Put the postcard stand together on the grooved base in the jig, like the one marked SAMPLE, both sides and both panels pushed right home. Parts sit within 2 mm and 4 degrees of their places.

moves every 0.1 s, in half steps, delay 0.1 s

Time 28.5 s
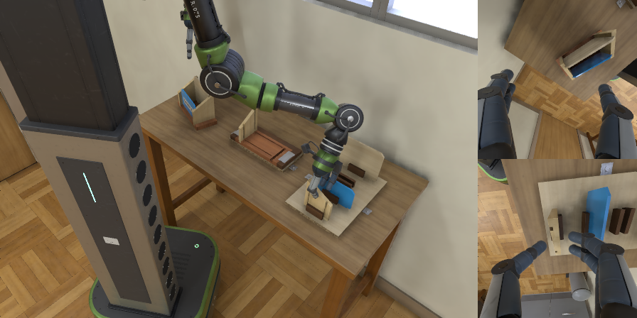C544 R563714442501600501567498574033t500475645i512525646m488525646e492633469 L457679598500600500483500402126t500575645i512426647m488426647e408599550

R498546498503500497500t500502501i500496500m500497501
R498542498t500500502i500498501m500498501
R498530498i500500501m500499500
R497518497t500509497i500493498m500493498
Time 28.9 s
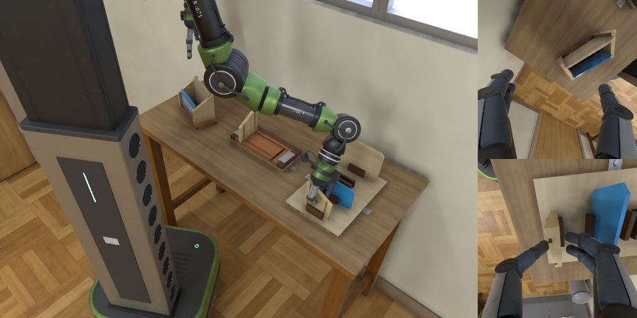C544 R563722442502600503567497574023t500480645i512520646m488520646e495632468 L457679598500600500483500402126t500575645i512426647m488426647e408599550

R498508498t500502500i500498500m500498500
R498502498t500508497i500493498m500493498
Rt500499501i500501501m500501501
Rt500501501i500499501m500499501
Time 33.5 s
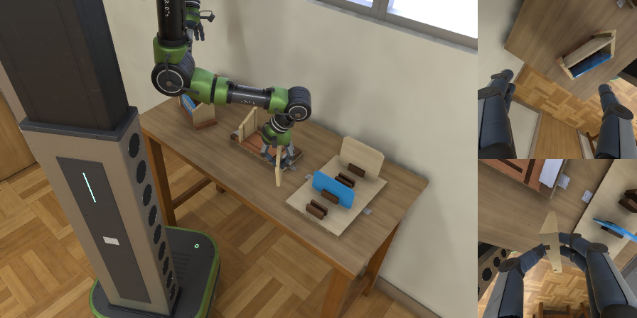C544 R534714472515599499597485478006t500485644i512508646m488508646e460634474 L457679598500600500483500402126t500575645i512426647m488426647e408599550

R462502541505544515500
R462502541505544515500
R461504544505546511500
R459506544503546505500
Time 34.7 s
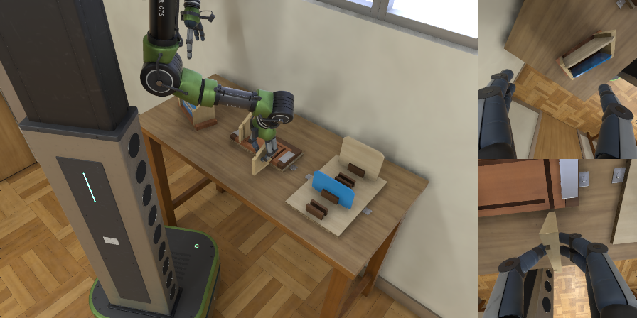C544 R522721487504600499574496433006t500485644i512508646m488508646e452633472 L457679597500600500483500402126t500575645i512426647m488426647e408599550

hold
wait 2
R502500502
R505502505
R508502510
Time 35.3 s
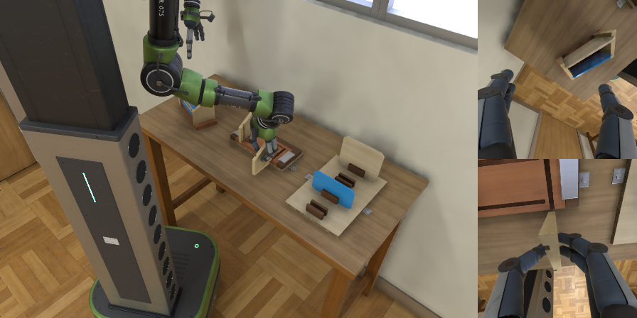C544 R522721487504600499574496433006t500485644i512507646m488508646e452633472 L457679597500600500483500402126t500575645i512426647m488426647e408599550

R509502512
R511500512500502498500
R511500512
R511498512
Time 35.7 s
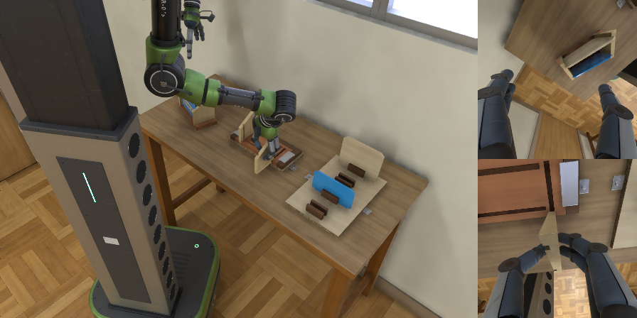C544 R524722490504600498573496432006t500485644i512507646m488508646e454634472 L457679598500600500483500402126t500575645i512426647m488426647e408599550

R508498510
R506498507
hold
hold
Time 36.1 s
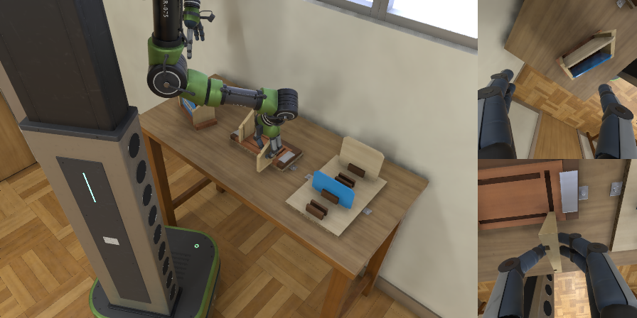C544 R526722491505600498573495432006t500485644i512507646m488508646e456634471 L457679598500600500483500402126t500575645i512426647m488426647e408599550

hold
R506498507
R514498515
R527498531
R538498541
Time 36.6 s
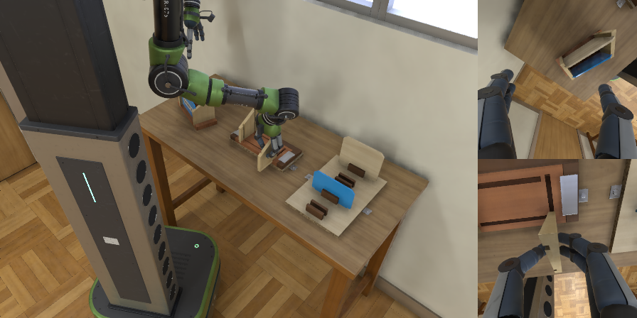C544 R527722493505600498573495432006t500485644i512507646m488508646e457634471 L457679597500600500483500402126t500575645i512426647m488426647e408599550

R546498551
R544498552
R536498543
R525496529
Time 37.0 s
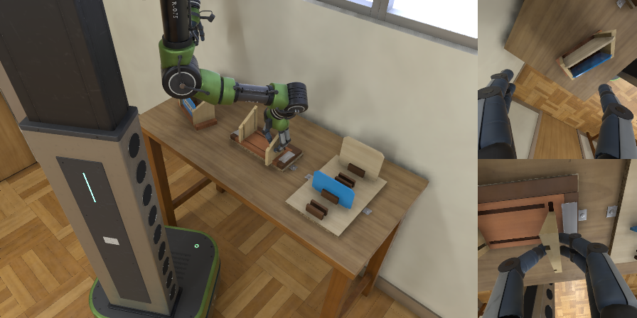C544 R534722501505600498573495432006t500485644i512507646m488508646e466635472 L457679598500600500483500402126t500575645i512426647m488426647e408599550

R514498517
R508498508
hold
R502498502
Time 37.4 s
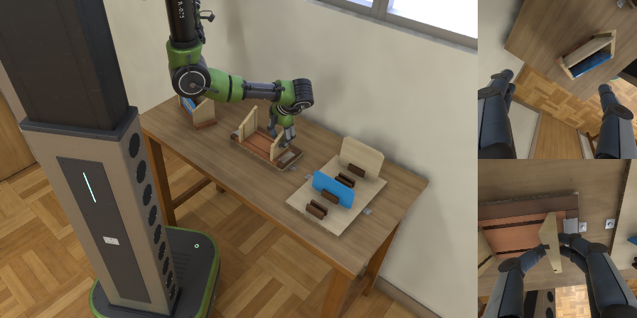C544 R538722505504600498573495432006t500485644i512507646m488508646e470635473 L457679598500600500483500402126t500575645i512426647m488426647e408599550

hold
hold
R502498502500500500500t500510497i500489495m500492497
Rt500499500i500499500m500499500
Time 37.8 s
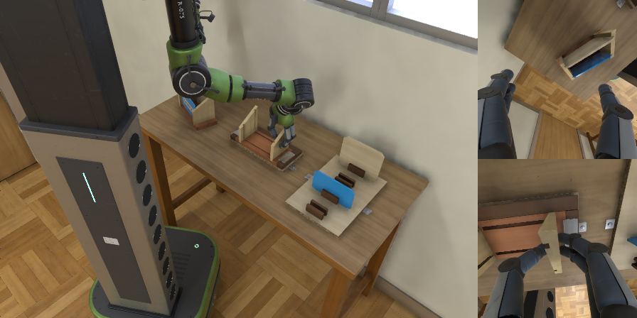C544 R538722505504600498573495432006t500485644i512507646m488508646e470635473 L457679597500600500483500402126t500575645i512426647m488426647e408599550

Rt500498500i500501500m500501500
R500500500t500498500i500503500m500503500
Rt500498500i500504500m500504500
hold
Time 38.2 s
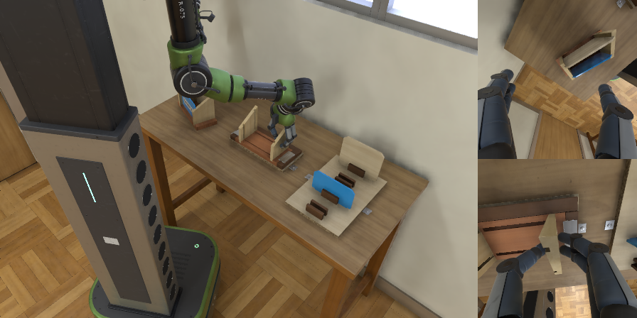C544 R538722505504600498573495432011t500482644i512510646m488510646e471635473 L457679598500600500483500402126t500575645i512426647m488426647e408599550

Rt500498500i500503500m500503500
Rt500499500i500506500m500506500
R498492498t500499501i500507500m500506500
R498482498t500500501m500505500
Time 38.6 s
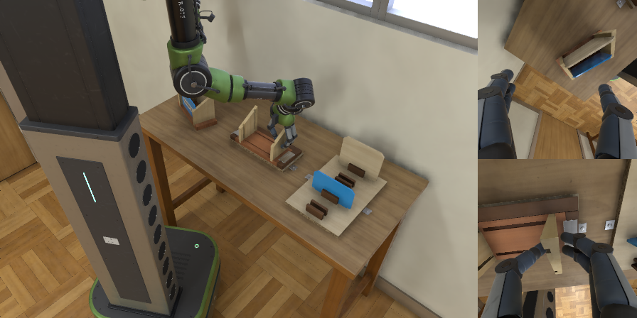C544 R538722505504600498573495432018t500480644i512515646m488515646e471635473 L457679598500600500483500402126t500575645i512426647m488426647e408599550

R498462498t500498501i500506500m500505500
R498438498
R500416498t500496500i500505500m500505500
R501402496500502502500
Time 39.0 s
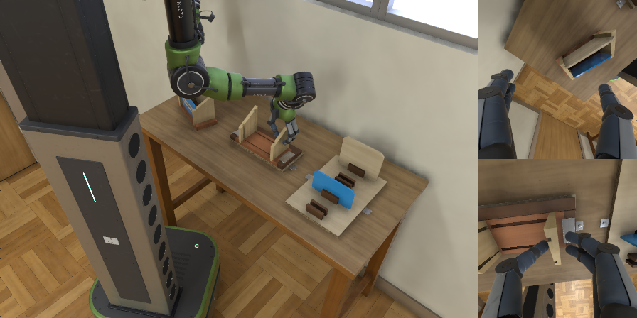C544 R538715505504600498573495432025t500478645i512521646m488520646e469635472 L457679598500600500483500402126t500575645i512426647m488426647e408599550

R509408486501512504500t500496500i500503500m500504500
R522426470501524506500i500502500
R533454456502536508500
R540476448500544510500
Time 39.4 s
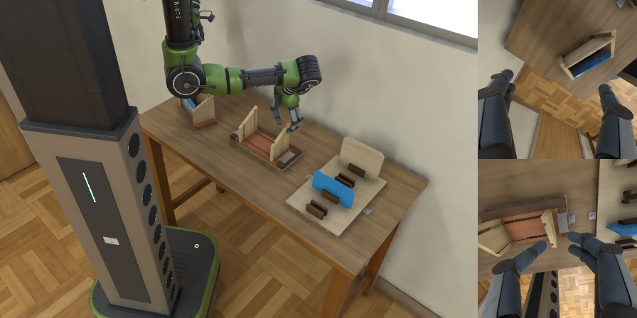C544 R541700502502600498567497426033t500474645i512524647m488524646e467635472 L457679598500600500483500402126t500575645i512426647m488426647e408599550

R543492443501546512500
R543500443501548512500
R542500441500548510500
R541502444500548510500
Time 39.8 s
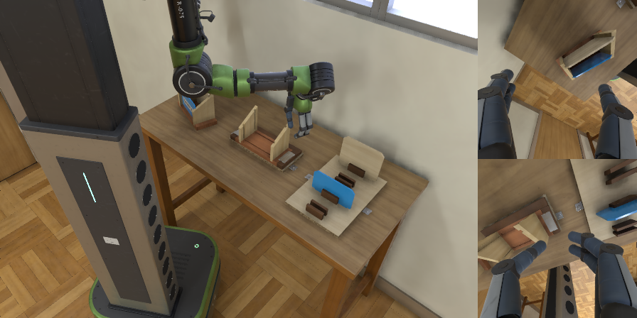C544 R548699493495600500545502411034t500474645i512525647m488525646e472635473 L457679598500600500483500402126t500575645i512426647m488426647e408599550

R543500443500546510500
R543502443500546510500
R543500443500546510500
R542502441500548510500
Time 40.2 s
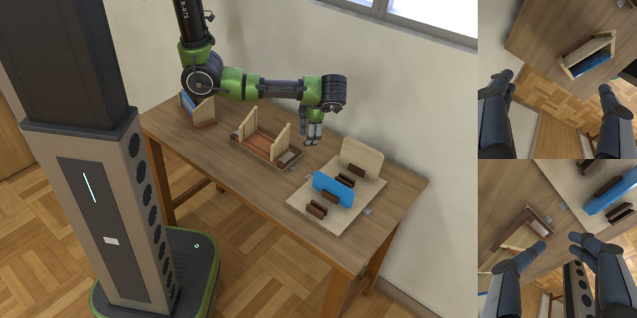C544 R555699484488599502518505402034t500474645i512525647m488525646e479635472 L457679598500600500483500402126t500575645i512426647m488426647e408599550

R542500441500548510500
R542500441500548510500
R541500444500546510500
R543502443500546510500
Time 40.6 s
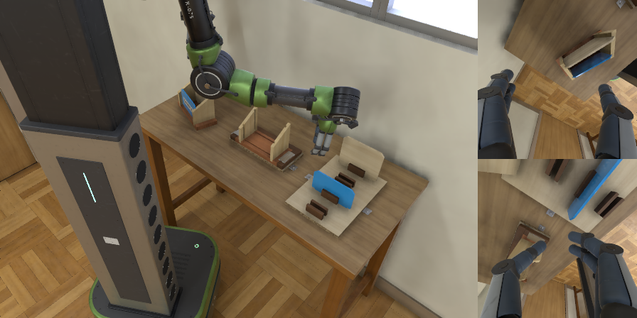C544 R563700474483598507489505401034t500474645i512525647m488525646e486634470 L457679598500600500483500402126t500575645i512426647m488426647e408599550

R543502443500546510500
R542502441500548510500
R542500441500548508500
R540500442500548508500
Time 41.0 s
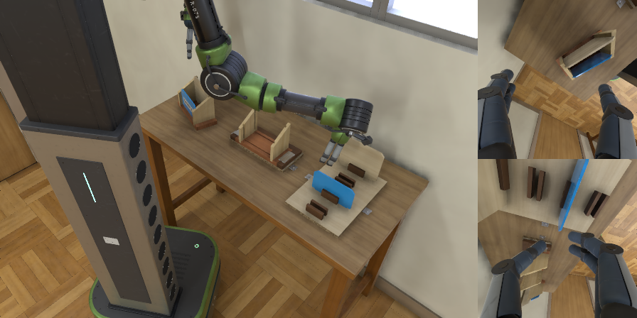C544 R571701465479597513462504408034t500474645i512525647m488525646e493632466 L457679598500600500483500402126t500575645i512426647m488426647e408599550

R539508444500546508500
R537518447500544510500
R532534458500534508500
R519548473499520504500
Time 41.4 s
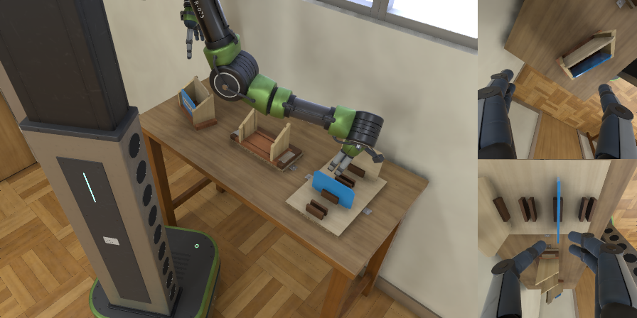C544 R578703455477595519438501422034t500474645i512525647m488525646e500630462 L457679598500600500483500402126t500575645i512426647m488426647e408599550

R506548488
R499534496
R498518498
hold
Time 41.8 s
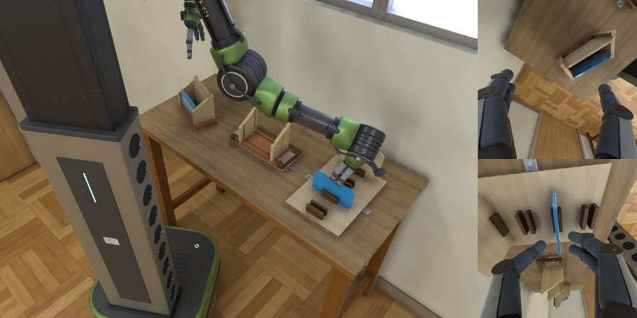C544 R580710453477595520433500425034t500474645i512525647m488525646e505628459 L457679597500600500483500402126t500575645i512426647m488426647e408599550

hold
R498498498
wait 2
R496508501t500502500i500499500m500499500
R493518504t500507498i500495499m500495499
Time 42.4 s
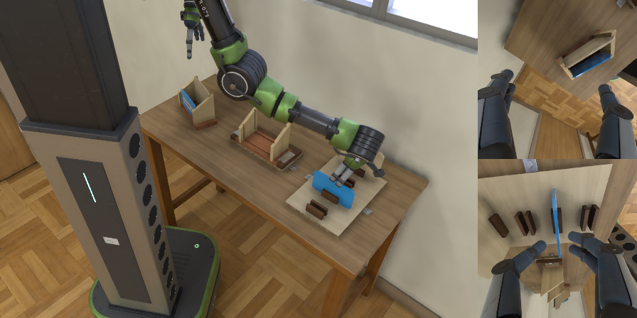C544 R580711453478595520434500425034t500474645i512525647m488525646e505628459 L457679597500600500483500402126t500575645i512426647m488426647e408599550

R491530506t500501500i500499500m500499500
R489538507498500502500t500507498i500494499m500494499
R487544507t500501501i500498500m500498500
R487546507497500503500t500503501i500496501m500496501
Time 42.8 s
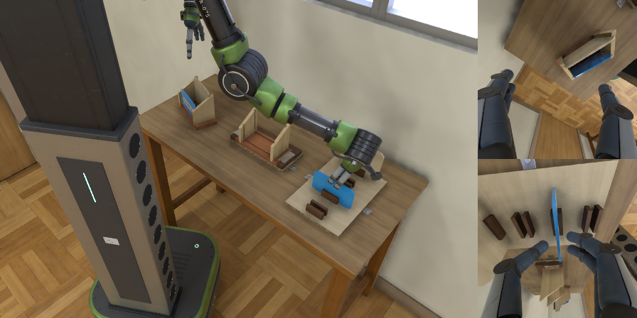C544 R579715454477595520434500425027t500478645i512522646m488522646e506627459 L457679598500600500483500402126t500575645i512426647m488426647e408599550

R488544509t500502502i500497501m500497501
R490538508t500504500i500496500m500496500
R491528506498500500500t500503499m500498499
R493518504t500509497i500493498m500493498
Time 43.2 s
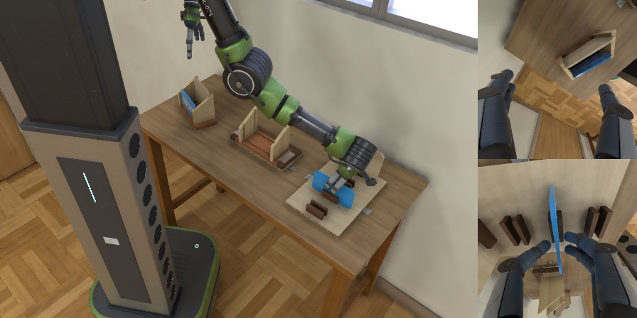C544 R577723456476595518434498425019t500482646i512518647m488518647e509626459 L457679598500600500483500402126t500575645i512426647m488426647e408599550

Rt500502500i500498500m500497500
Rt500504499i500497499m500497499
Rt500497502i500501501m500501501
Rt500503499i500497499m500498499
Rt500501501i500499501m500499501
Rt500504501i500496501m500497501
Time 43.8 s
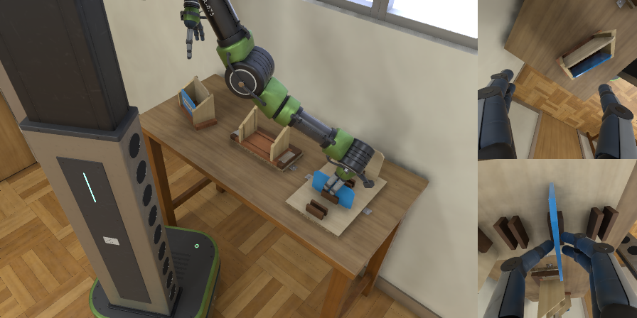C544 R576726456475595518434497425011t500486645i512514646m488514646e509626458 L457679598500600500483500402126t500575645i512426647m488426647e408599550

Ri500497501m500497501
Rt500504500i500495500m500496500
Rt500505500i500494500m500495500
Rt500501500i500499500m500495500
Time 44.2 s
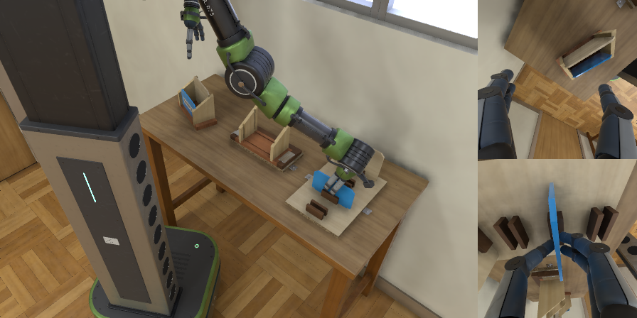C544 R576726456475595518434497425004t500490646i512510647m488511647e509626458 L457679598500600500483500402126t500575645i512426647m488426647e408599550

Rt500505498i500496498m500497499
Rt500514492i500489494m500490495
Rt500522487i500482491m500484491
R500496498t500523486i500481491m500482491
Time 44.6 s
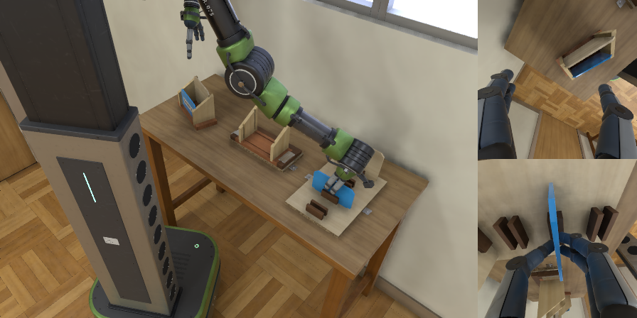C544 R576726456475595518434497425000t500492645i512509647m488509647e509626458 L457679598500600500483500402126t500575645i512426647m488426647e408599550

R498490498t500522487
R498480498i500481491
R498466498t500521488
R498454498m500482491
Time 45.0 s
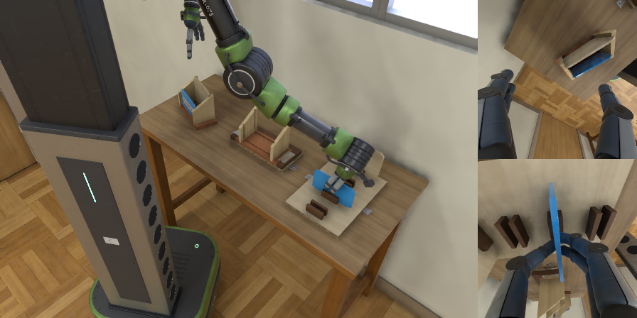C544 R576724456475595518434497425000t500493644i512508646m488509646e508626459 L457679597500600500483500402126t500575645i512426647m488426647e408599550

R500450498
R498456498
R498468498
R498480498
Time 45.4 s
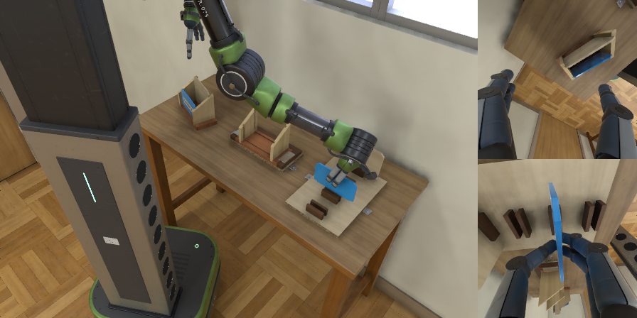C544 R576716456476595518434497425000t500493644i512508646m488509646e504628461 L457679598500600500483500402126t500575645i512426647m488426647e408599550

hold
hold
hold
R491492506
R481488515
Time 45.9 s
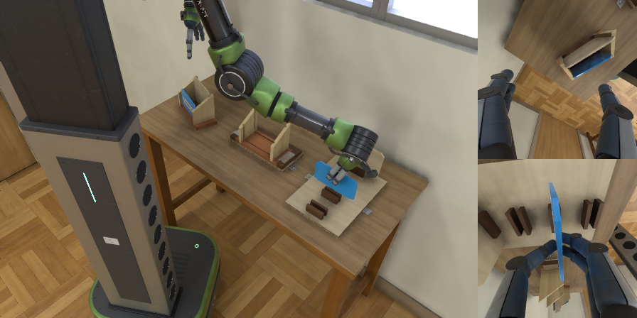C544 R576715456475595518434497425000t500493644i512508646m488509646e503629461 L457679597500600500483500402126t500575645i512426647m488426647e408599550

R464478533498500500500
R449470548
R433458566497498503500
R419450578
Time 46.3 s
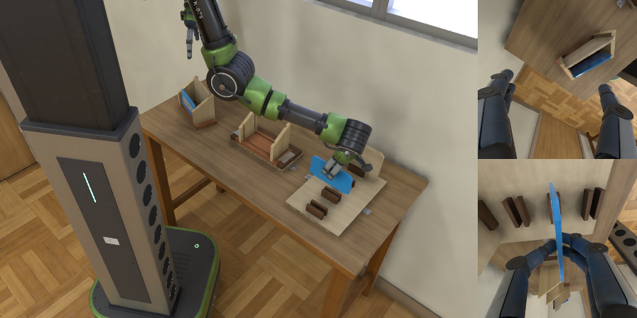C544 R572712461475595517434496425000t500493644i512508646m488509646e496631464 L457679597500600500483500402126t500575645i512426647m488426647e408599550

R411446586497498505500
R407448588
R406456591499500504500
R404466591498500502500
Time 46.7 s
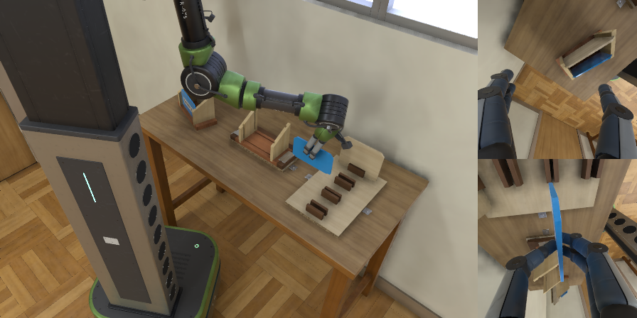C544 R558704475474595514435493425000t500493644i512508646m488509646e477635471 L457680598500600500483500402126t500575645i512426647m488426647e408599550

R402480594
R400490594
R398496595
R400500592
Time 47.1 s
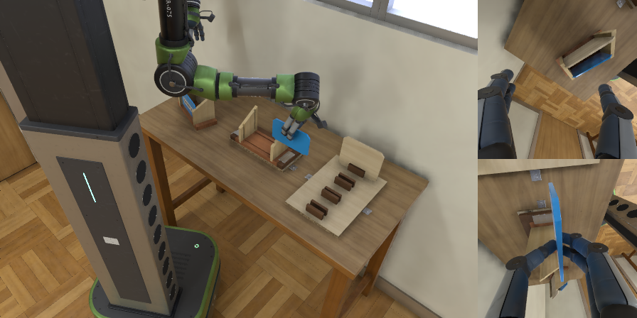C544 R541699492473595513435492425000t500493644i512508646m488509646e459634473 L457679598500600500483500402126t500575645i512426647m488426647e408599550

R403504587
R411506579
R430512561
R452516542
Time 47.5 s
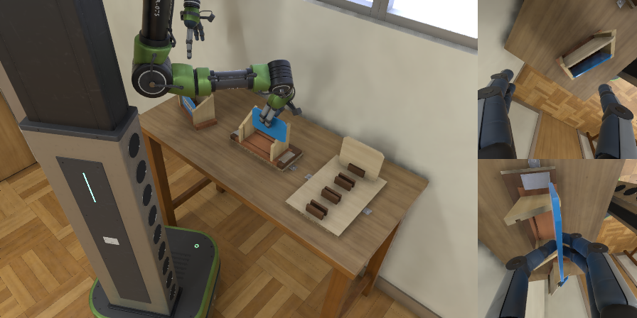C544 R525700507473595513435491425000t500493644i512508646m488509646e446631467 L457679598500600500483500402126t500575645i512426647m488426647e408599550

R474516522
R488514509
hold
hold
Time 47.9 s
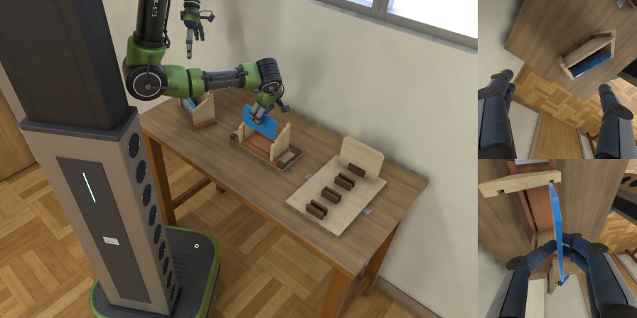C544 R519703513472595513435492425000t500493644i512508646m488509646e443630463 L457679597500600500483500402126t500575645i512426647m488426647e408599550

R500500498
hold
Rt500520489i500481490m500481490
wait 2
R500500498
R497502497
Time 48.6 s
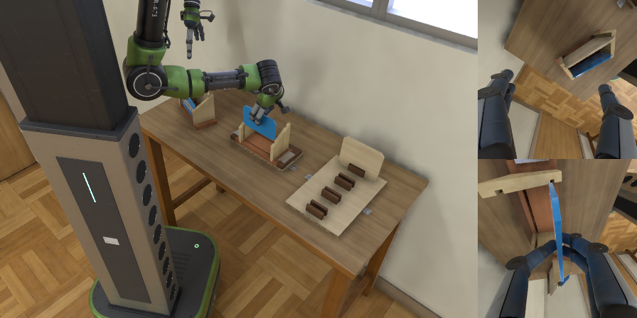C544 R519703513472595514435492425000t500492644i512508646m488508646e443630463 L457679597500600500483500402126t500575645i512426647m488426647e408599550

R497504497498498502500
R497504497
R499506496
R497506497500500500500
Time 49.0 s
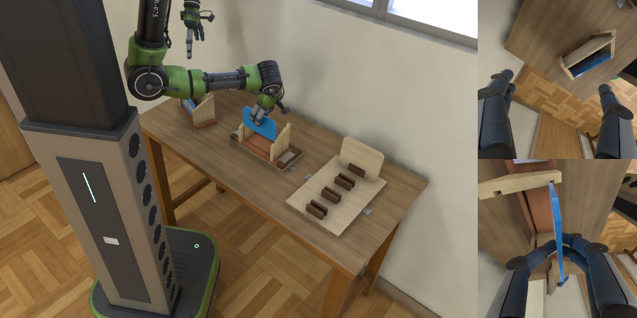C544 R519704513471595513435491424000t500492644i512508646m488508646e444631463 L457679597500600500483500402126t500575645i512426647m488426647e408599550

R497508497
R498508498
R497510497
R497510497
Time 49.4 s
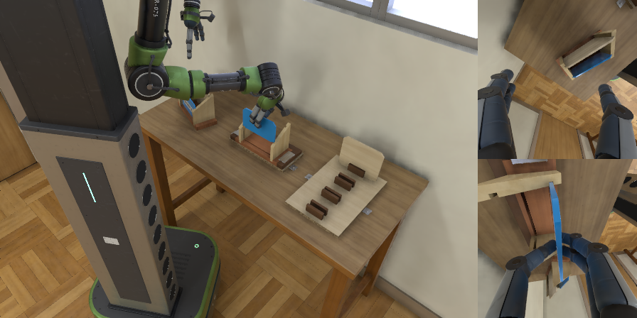C544 R519706512471595513435491424000t500492644i512508646m488508646e444631463 L457679597500600500483500402126t500575645i512426647m488426647e408599550

hold
hold
R498500498
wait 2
R498506498
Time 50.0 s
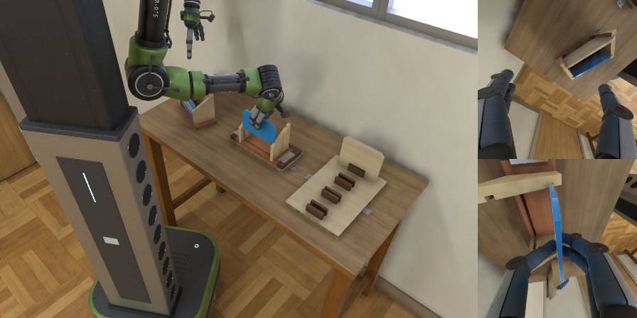C544 R519707512472595513435491424000t500492644i512508646m488508646e444631463 L457679598500600500483500402126t500575645i512426647m488426647e408599550

R498518498
R498536498
R498550498
R500558498
